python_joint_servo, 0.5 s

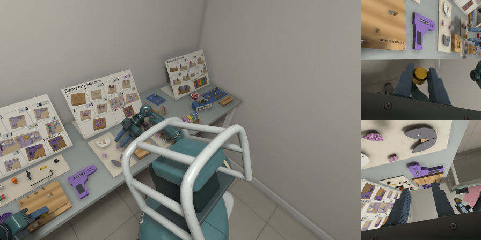R joints 35 39 -11 97 -90 89 132, 503 -210 129, 20 76 -62, -97 25 0, 36. L joints 33 36 -4 108 -93 99 21, 461 197 161, 18 -74 -65, -37 -66 66, 24. Torso joints 325. Base. Camera -23 219 894, 33 -67 -67, -84 -52 11
right.servo_j([0.602, 0.687, -0.197, 1.684, -1.570, 1.557, 2.307])
right.gripper.move(0.036)
left.servo_j([0.572, 0.623, -0.068, 1.877, -1.615, 1.723, 0.363])
left.gripper.move(0.024)
torso.move(0.325)
base.move(0.000, 0.000, 0.000)

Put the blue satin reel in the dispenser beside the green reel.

left.gripper.move(0.019)
base.move(0.002, 0.007, 0.000)
